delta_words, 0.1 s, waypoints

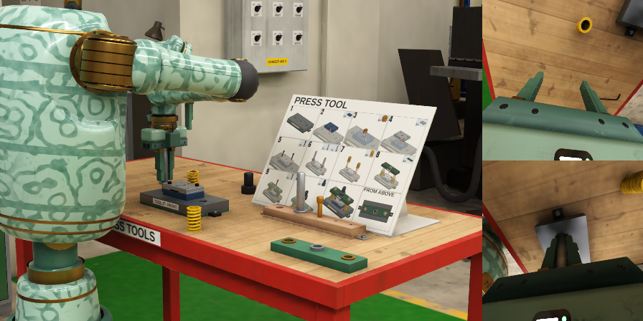R -191 371 1838, -1 100 -1, 73 1 68, 16. L -180 280 2082, -1 100 0, -73 -1 -69, 72. Base. Camera 439, 0 18 98, 100 0 0

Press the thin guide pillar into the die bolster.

R down 2 tipleft 1 close 16 L up 1 near 1 tipaway 0 B500500500
